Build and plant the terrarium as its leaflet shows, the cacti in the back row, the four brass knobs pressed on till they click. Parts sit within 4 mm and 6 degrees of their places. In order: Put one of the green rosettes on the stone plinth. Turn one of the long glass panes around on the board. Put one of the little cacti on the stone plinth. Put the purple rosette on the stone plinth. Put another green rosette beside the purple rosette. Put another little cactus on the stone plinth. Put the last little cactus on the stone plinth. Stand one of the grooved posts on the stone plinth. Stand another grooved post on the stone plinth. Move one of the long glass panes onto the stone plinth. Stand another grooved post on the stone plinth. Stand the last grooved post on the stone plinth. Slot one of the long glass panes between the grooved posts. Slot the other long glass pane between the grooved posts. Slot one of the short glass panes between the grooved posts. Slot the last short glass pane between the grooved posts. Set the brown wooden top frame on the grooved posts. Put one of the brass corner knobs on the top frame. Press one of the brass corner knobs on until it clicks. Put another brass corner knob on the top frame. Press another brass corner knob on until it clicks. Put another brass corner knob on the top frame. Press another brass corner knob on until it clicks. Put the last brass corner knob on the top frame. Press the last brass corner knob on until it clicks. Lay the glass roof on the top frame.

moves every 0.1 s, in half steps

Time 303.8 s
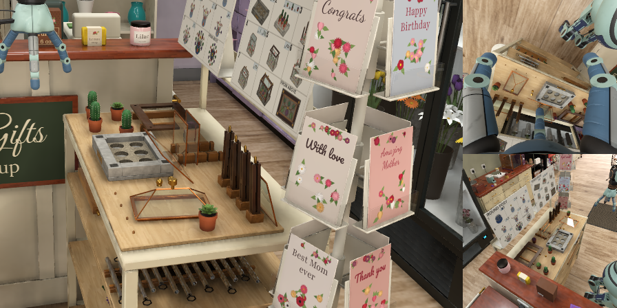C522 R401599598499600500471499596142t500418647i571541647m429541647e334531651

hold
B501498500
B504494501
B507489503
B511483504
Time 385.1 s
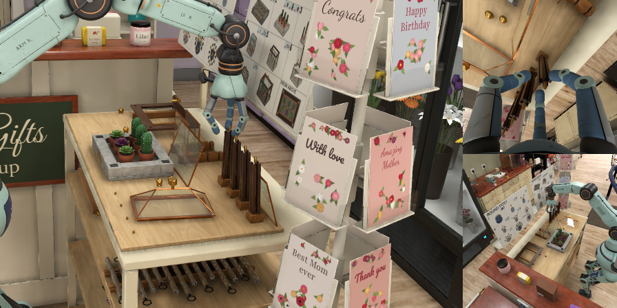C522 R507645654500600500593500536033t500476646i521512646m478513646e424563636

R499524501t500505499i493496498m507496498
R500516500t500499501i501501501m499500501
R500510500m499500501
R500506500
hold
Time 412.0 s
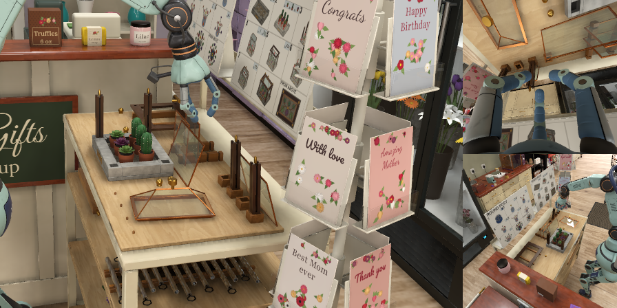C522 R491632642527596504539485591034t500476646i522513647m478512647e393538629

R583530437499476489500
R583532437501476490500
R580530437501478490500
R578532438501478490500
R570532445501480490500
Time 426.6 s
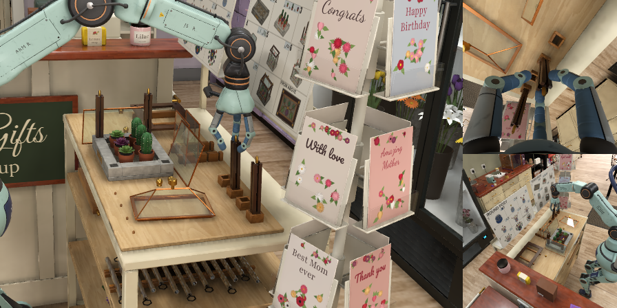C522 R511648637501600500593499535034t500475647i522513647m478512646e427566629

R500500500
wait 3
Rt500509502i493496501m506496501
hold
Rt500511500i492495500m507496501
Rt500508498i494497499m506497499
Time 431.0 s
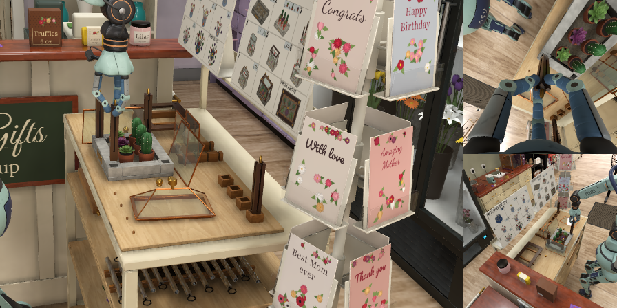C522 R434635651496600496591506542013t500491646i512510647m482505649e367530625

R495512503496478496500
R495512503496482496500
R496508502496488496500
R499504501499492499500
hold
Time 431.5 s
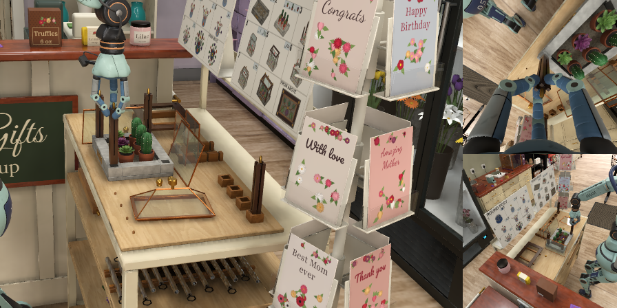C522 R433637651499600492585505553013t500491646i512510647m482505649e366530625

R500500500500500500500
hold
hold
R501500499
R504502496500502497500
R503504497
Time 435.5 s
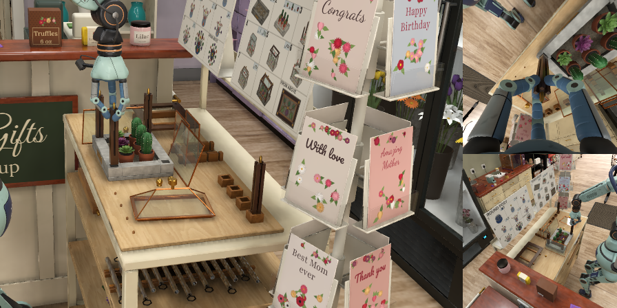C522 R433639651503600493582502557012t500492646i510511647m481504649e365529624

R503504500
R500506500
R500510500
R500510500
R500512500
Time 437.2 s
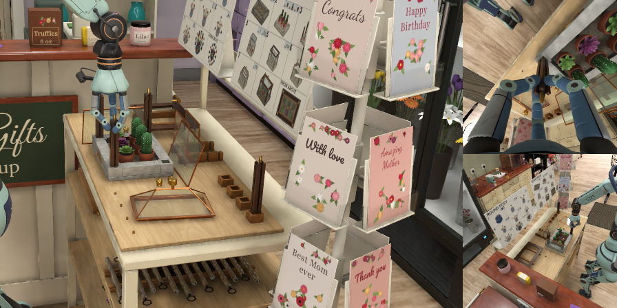C522 R433647651503600493582501557012t500492646i510511646m481504649e370530627

hold
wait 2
Rt500499500i501498500m507500498
Rt500501500i499500500m501500500
Rt500498500i501501500m498501500
R500504500t500496500i502502499m496502500
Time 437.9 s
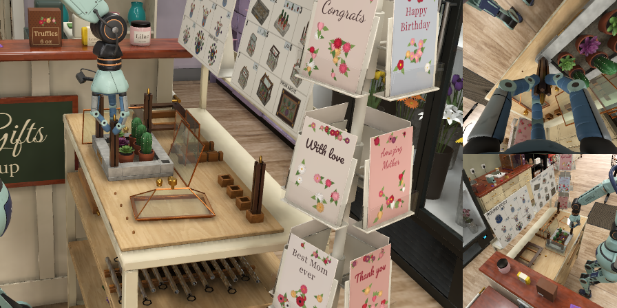C522 R433647651503600493582501557015t500491646i512512647m479504649e370530627

Rt500487500i508504499m494507499
Rt500486500i513505499m494509498
Ri508501500m499506498
Rt500495500i503499501m502503499
hold
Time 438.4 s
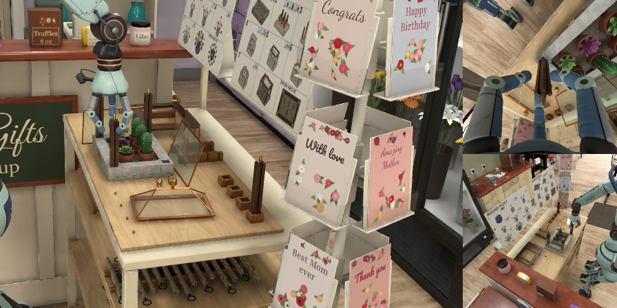C522 R433648651503600493582501557035t500476646i522514647m476512647e370530627

Ri499498500m502500500
hold
Rm501500500
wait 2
R500480500
R500458500
R500442500
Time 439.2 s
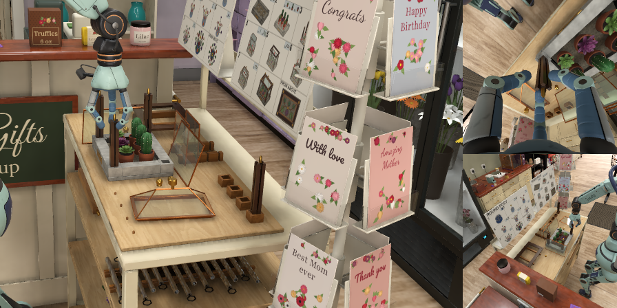C522 R433643651503600493582501557034t500475646i522513646m478512647e367530625

R505436497
R530450484
R559468469501504501500
R581488460501508501500
R592498453501508501500
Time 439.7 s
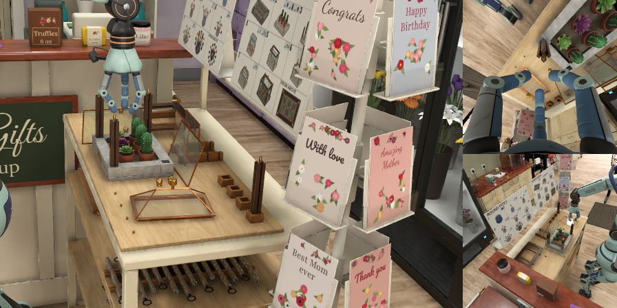C522 R444632646502600494584501554034t500475646i522513646m478512647e369530626

R596504452500506500500
R598504450500506500500
R595504450501508499500
R596504452501508499500
R593504452501508499500
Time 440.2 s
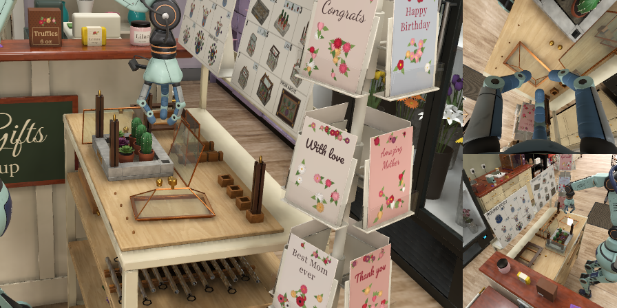C522 R469632633501600496587501549034t500475646i522513646m478512647e390536627

R596504452501508499500
R598502450501506499500
R595504450501506499500
R595504450501508499500
R595504453501508499500
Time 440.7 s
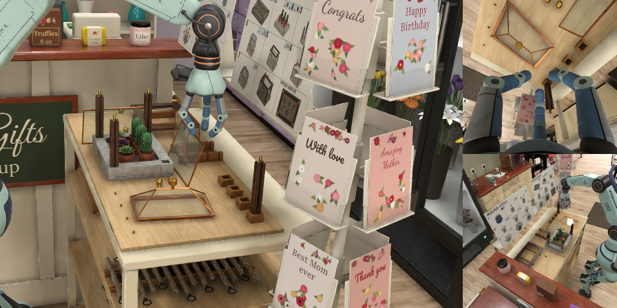C522 R495633620500600498590501543034t500475646i522513646m478512647e411549623

R596504452501508499500
R595504453501506499500
R587504456501506499500
R577506461501506499500
R555516474
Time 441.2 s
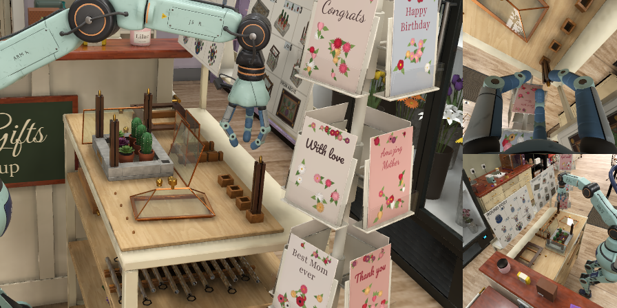C522 R519634608500600500593500537034t500475646i522513646m478512647e433574615

R530526487
R512520495499502499500
hold
hold
hold
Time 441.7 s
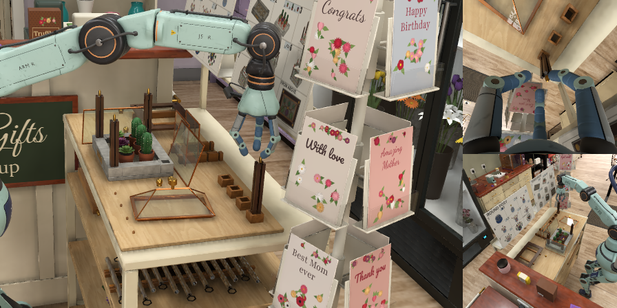C522 R523637606500600499593500536034t500475646i522513646m478512647e437582614

hold
R509512502500502500500
R514524505500504500500
R513540503500504500500
R507546501
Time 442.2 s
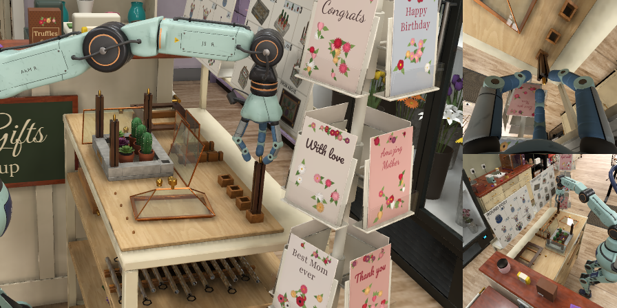C522 R526642606500600499594500534034t500475646i522513646m478512647e439587614

R500540500
R500530500
R500516500
hold
hold
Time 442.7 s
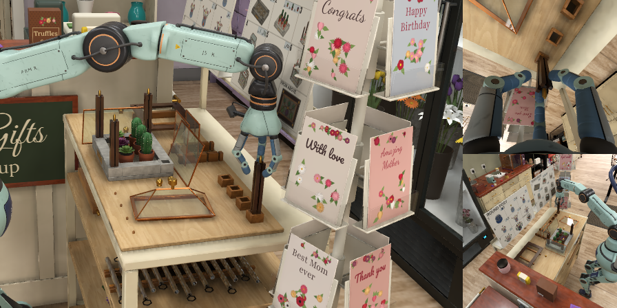C522 R526649606500600499594500534034t500475646i522513646m478512647e439587614

hold
hold
R500496500
R501494501
hold
R500500500
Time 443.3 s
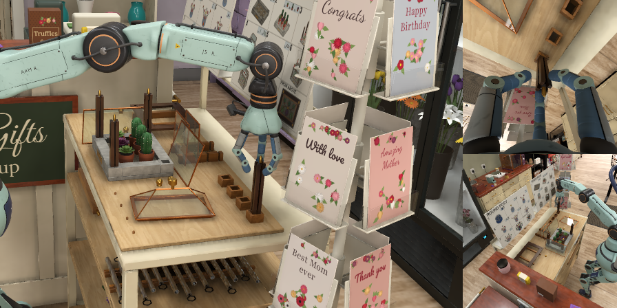C522 R526648606500600499594500534034t500475646i522513646m478512647e439587614

hold
hold
Rt500509502i494496501m507496501
hold
Rt500511500i493496500m508496499
Rt500509498i494497499m506497498
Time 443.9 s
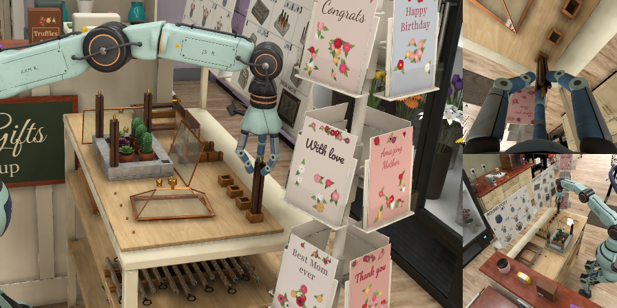C522 R526648606500600499594500534020t500484648i517509648m484509648e439587614

Ri490496498m508496498
Ri490496498m511496497
Rt500503499i489497497m512496496
Rt500505498i486496495m515496494
Rt500507498i484496493m517496493
Rt500508497i483496492m517497492
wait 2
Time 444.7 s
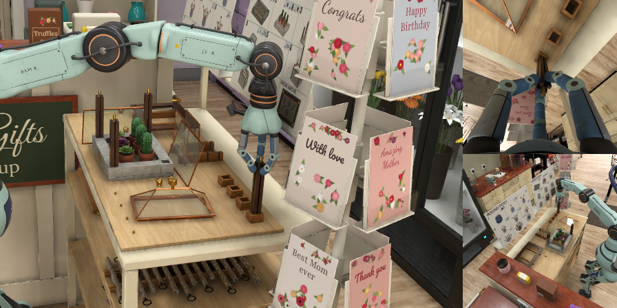C522 R526648606500600500594500534014t500490647i515509649m485509648e439587614

R500480500
R500458500
R495436503
R488428508
R470448519
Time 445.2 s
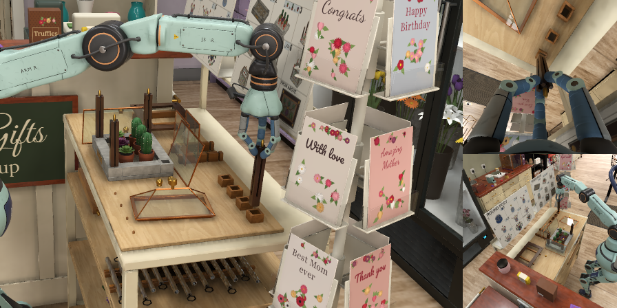C522 R525636607500600499594500533012t500493646i515508648m485509648e439585614

R452480530
R441492533500500503500
R430496540
R417498549500498503500
R410496559
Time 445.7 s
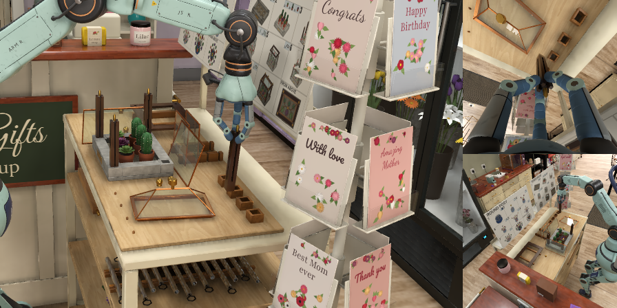C522 R508633617499600499594501534012t500493646i515508648m485508648e422559621

R410494562
R415496566499500504500
R419498573
R426498581499498504500
R431496584
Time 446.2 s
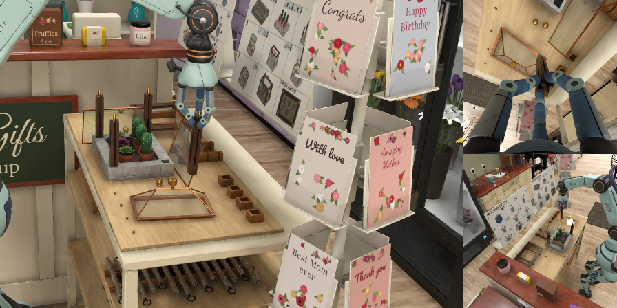C522 R485632636498600498594502535012t500493646i515508648m485508648e404544628

R436496588500498506500
R439496590
R443498589
R447498584500500503500
R460510563
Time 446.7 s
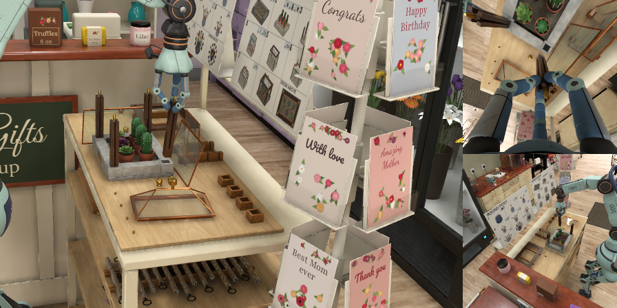C522 R469632659496600497593505536012t500493646i515508648m485508648e395540634

R480522535
R494520513
R497510503
hold
hold
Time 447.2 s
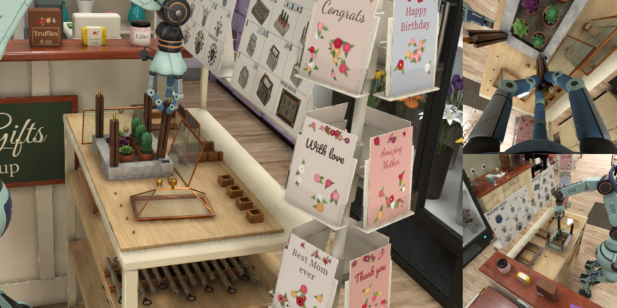C522 R466635664495600497593505536012t500493646i515508648m485508648e394540636

hold
R500502497504500496500
R497506495506500490500
R495508493506500487500
R496506496505500488500
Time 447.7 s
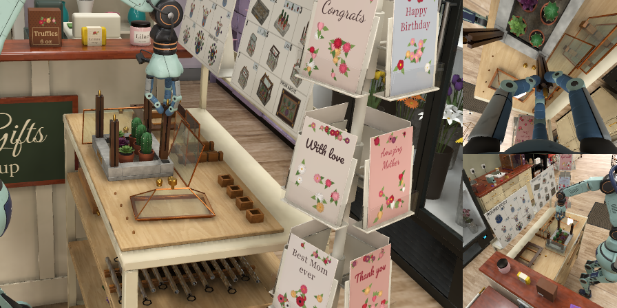C522 R465637663502600501593497536012t500493646i515508648m485508648e391538634

R499504499502500491500
hold
R500500500
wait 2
R500500500501502499500
R501500501
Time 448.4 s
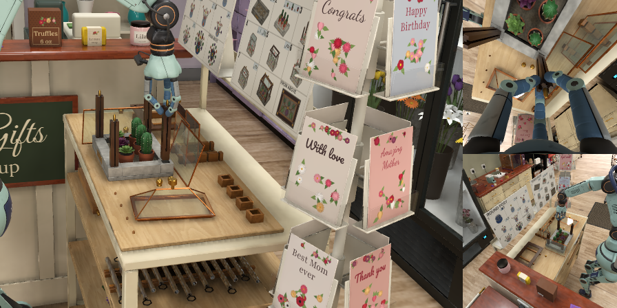C522 R465637663505600502593494535012t500493646i515508648m485508648e389537634

R501502501
R501506501
R500510500
R500512500
R500512500
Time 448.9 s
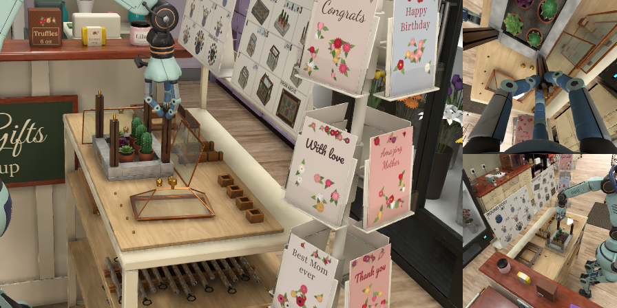C522 R465639663505600502593494535012t500493646i515508648m485508648e390537634

R500510500
R500506500
hold
hold
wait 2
R500510500
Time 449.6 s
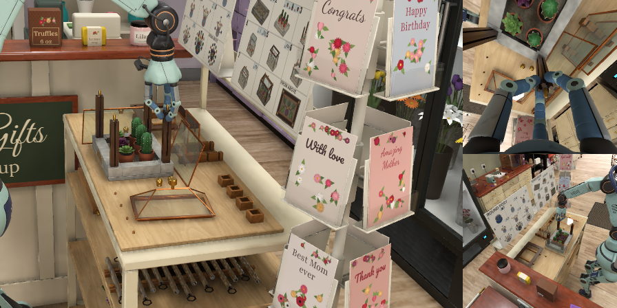C522 R465640663506600502593494535012t500493646i515508648m485508648e391538634

R500522500
R500526500
R500522500
R500512500
R500504500
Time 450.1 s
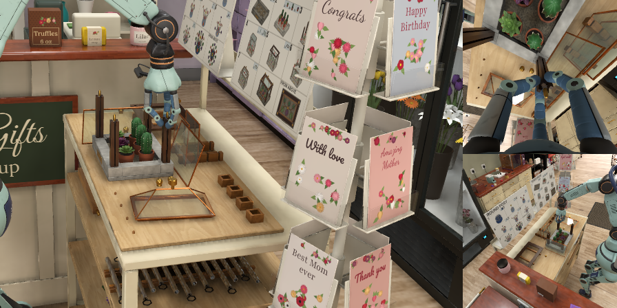C522 R466645663506600502593494535011t500493646i515508648m485508648e393539635

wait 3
Rt500499500i498499499m502499499
Rt500499500i499500500m501500500
Rt500498500i502501500m498501500
Rt500496500i503502500m497502500
Rt500488500i507505499m493505499
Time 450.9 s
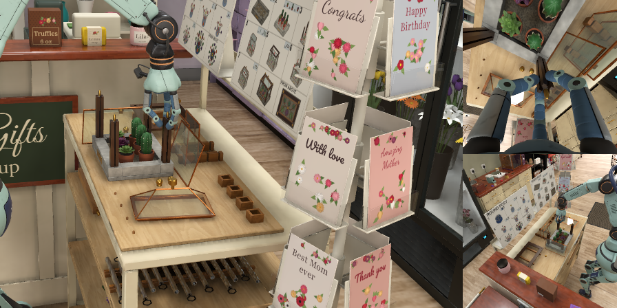C522 R465646663506600503593494535019t500489646i519510649m482510648e393539635

Rt500485500i508506498m491506498
Ri503503499m496502499
Ri500500499m500500499
Rm502499500
hold
hold
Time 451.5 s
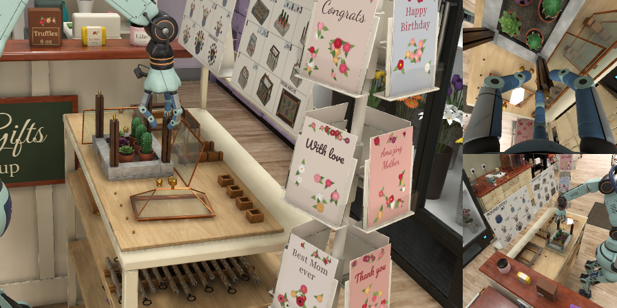C522 R465646663506600503593494535034t500475646i523513647m478513647e393539635

R500480500i499500500
R500458500
R500440500
R495436506500502500500
R474452533499510501500
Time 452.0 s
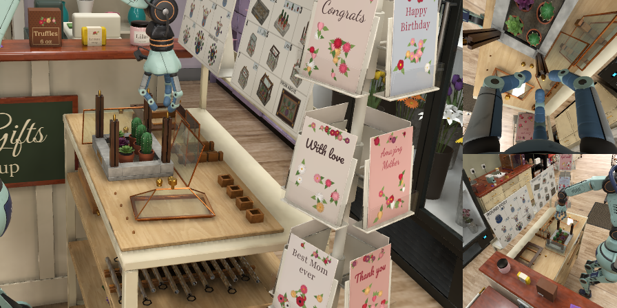C522 R464633664506600502594494533034t500475646i522513647m478513647e388536633

R450476563499520504500
R437494580499526504500
R431502584499528504500
R433512582499526504500
R436522582500526506500
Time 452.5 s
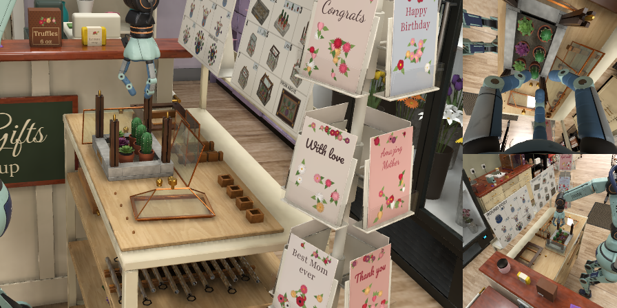C522 R447633685503600499599497510034t500475646i522513647m478513647e383535637

R437534580500526506500
R438542576500526506500
R439544572502524504500
R445542566502522504500
R458532551502516504500
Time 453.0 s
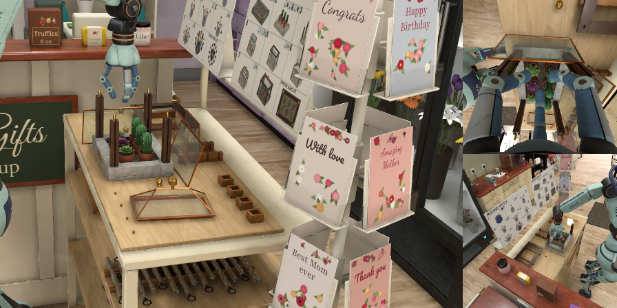C522 R431644705499600498599500488034t500475646i522513647m478513647e384538646

R472522534502510504500
R488512516
R498504506501502501500
R500500500
hold
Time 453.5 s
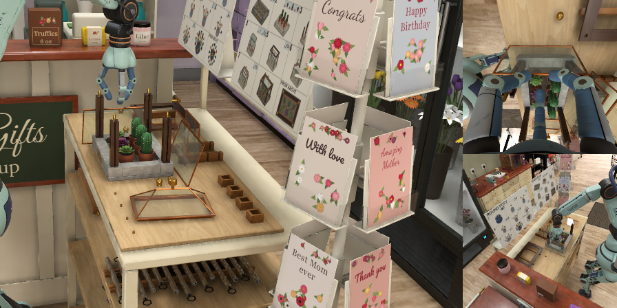C522 R429646708498600499599502484034t500475646i522513647m478513647e385539649

hold
hold
Rt500504501i496497500m504497500
hold
Rt500502500i499499500m501499500
Rt500505498i493496497m507496497
